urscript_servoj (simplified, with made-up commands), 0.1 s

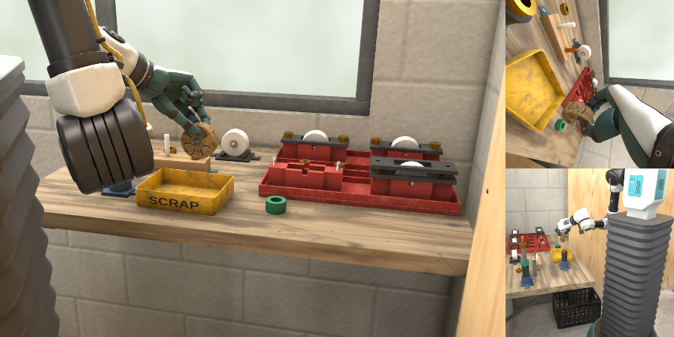R joints -24 14 125 -42 -89 17, 233 -425 163, -35 -62 -70, 87 -49 0, 23, tips 14 28 124, 24 65 125, 6 65 125, -10 43 56, -22 41 51. Torso joints 447. Base. Camera -675 -277 406, 91 -26 -34, -27 -96 1
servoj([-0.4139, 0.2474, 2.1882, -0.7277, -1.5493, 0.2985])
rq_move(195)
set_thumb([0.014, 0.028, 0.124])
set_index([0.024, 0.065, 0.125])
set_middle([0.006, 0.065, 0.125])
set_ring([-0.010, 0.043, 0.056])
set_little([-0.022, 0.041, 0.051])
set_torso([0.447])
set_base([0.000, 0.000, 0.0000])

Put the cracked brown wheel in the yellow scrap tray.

servoj([-0.4159, 0.2551, 2.1878, -0.7195, -1.5504, 0.3045])
rq_move(234)
set_thumb([0.015, 0.049, 0.117])
set_index([0.022, 0.055, 0.123])
set_middle([0.005, 0.054, 0.121])
set_little([-0.021, 0.041, 0.051])
set_base([-0.001, 0.006, 0.0253])
